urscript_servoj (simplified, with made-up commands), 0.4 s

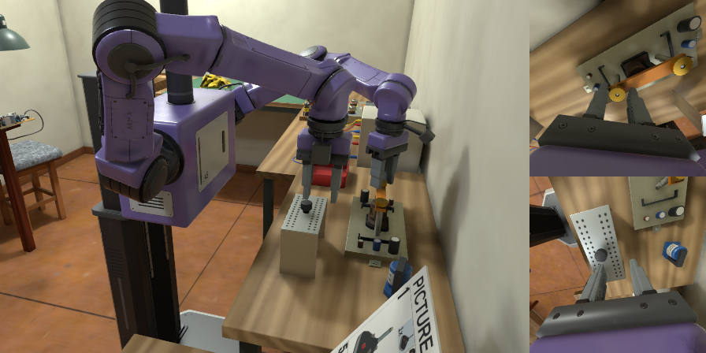R joints 164 26 35 113 -7 -85 159, 414 -150 982, 0 0 -100, 100 -3 0, 43. L joints 120 22 67 82 88 102 -15, 536 72 929, 0 -1 -100, -60 -80 1, 36. Torso joints 608. Base. Camera 492 -858 1329, -24 88 -41, 96 27 1
right: servoj([2.8700, 0.4561, 0.6032, 1.9749, -0.1284, -1.4786, 2.7702])
right: rq_move(139)
left: servoj([2.1004, 0.3765, 1.1766, 1.4348, 1.5363, 1.7761, -0.2625])
left: rq_move(158)
set_torso([0.608])
set_base([0.000, 0.000, 0.0000])

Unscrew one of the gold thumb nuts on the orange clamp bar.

left: servoj([2.1032, 0.3706, 1.1675, 1.4319, 1.5411, 1.7741, -1.2950])
set_base([0.000, 0.000, 0.0001])
